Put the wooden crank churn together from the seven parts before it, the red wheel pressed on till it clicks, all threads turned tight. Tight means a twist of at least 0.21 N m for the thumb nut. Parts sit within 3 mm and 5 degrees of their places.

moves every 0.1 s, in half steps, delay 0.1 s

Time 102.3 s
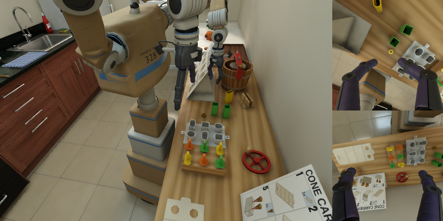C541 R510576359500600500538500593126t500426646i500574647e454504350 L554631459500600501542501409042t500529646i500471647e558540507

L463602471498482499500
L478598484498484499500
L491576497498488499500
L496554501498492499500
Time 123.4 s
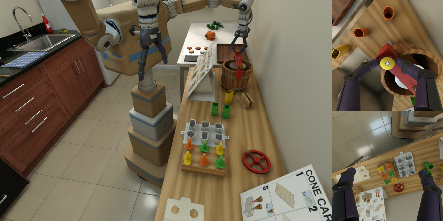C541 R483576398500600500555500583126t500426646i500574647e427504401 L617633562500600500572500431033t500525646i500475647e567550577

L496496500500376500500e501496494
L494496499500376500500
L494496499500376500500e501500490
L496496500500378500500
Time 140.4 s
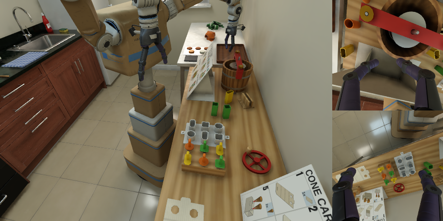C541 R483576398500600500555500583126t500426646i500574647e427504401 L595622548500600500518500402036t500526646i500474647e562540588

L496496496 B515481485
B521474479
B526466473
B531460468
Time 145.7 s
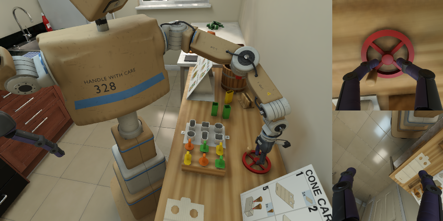C541 R420576296500600500586500551126t500426646i500574647e371504322 L594681368499600500473500404035t500526646i500474647e565577403

L498510501t500494500i500506500
Lt500495500
Lt500500499i500504500
L497496503t500486494i500521491
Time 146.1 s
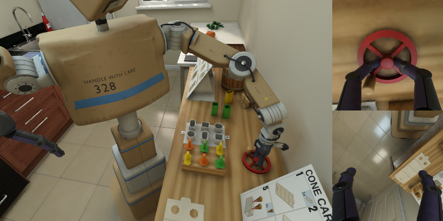C541 R420576296500600500586500551126t500426646i500574647e371504322 L594685368500600500473500404025t500520646i500479647e564580402

Lt500471485i500541476
Lt500461476i500551461
Li500550462
Lt500462476
L497494503t500463477i500551462
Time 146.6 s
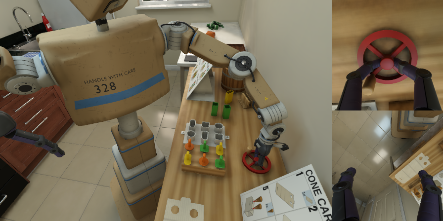C541 R420576296500600500586500551126t500426646i500574647e371504322 L594685368500600500473500404020t500518645i500481645e564580402

L498494505
hold
hold
hold
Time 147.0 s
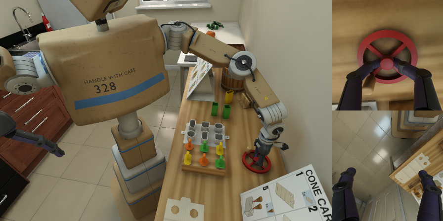C541 R420576296500600500586500551126t500426646i500574647e371504322 L594685368500600500473500404020t500517645i500481645e564580402

L498470501
L496442501500502500500
L495408504500504500500e529438528
L489384506500506500500
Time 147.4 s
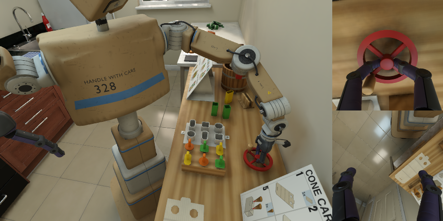C541 R420576295500600500586500551126t500426646i500574647e371504322 L594678368500600500472500404020t500517645i500481646e566575404

L486368507500506500500
L480360511501508502500
L479360512503508501500
L477362512503506501500
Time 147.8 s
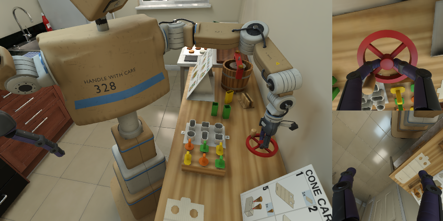C541 R420576296500600500586500551126t500426646i500574647e371504322 L591651370500600499467499405020t500517645i500481646e573559414

L476370510503506501500
L478380510501506502500e490430514
L484410508e487440505
L487436506503502501500e487456498
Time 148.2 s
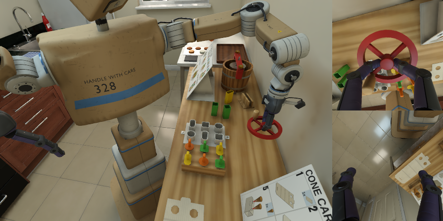C541 R420576296500600500586500551126t500426646i500574647e371504322 L587627371500600499464499407020t500517645i500481646e573544421

L491466503e491478492
hold
hold
hold
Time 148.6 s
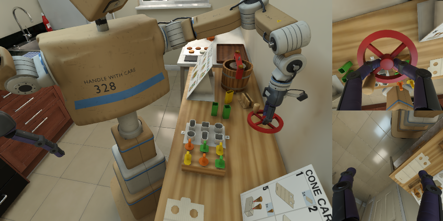C541 R420576296500600500586500551126t500426646i500574647e371504322 L586621372500600500463500407020t500517645i500481646e571538422

hold
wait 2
L498498501
hold
hold
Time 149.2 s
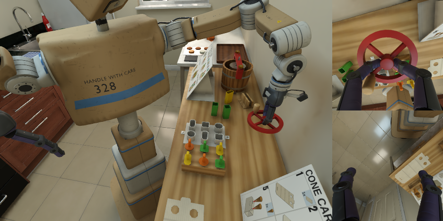C541 R420576296500600500586500551126t500426646i500574647e371504322 L586622372500600500463500407020t500517645i500481646e571538421

hold
B499501502
Lt500464478i500551461 B495506507
B488513514
B482520521
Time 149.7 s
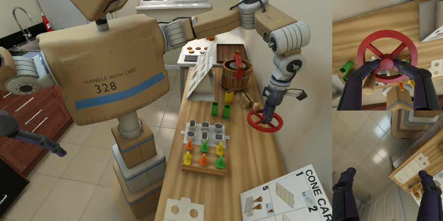C541 R422577296500600500585500552126t500426646i500574647e372504322 L587622375500600501464501407020t500517645i500481645e572538423

B476525528
B471530535
B466535541
B463539545
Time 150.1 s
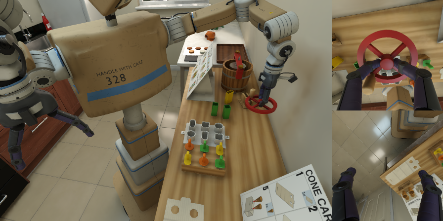C541 R436576311500600500580500559126t500426646i500574647e382504331 L593622403500600500472500404020t500517645i500481645e573538447

B459542548
B458543550
B457543550
B457543551
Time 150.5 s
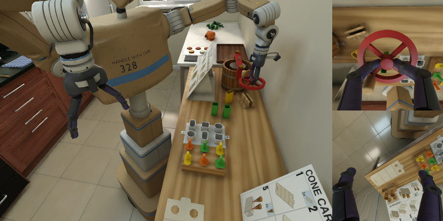C541 R455576334500600500571500570126t500426646i500574647e398504346 L598622448500600500486500401020t500517645i500481645e572538487

B459541548
B463539545
B466536541
B470531536
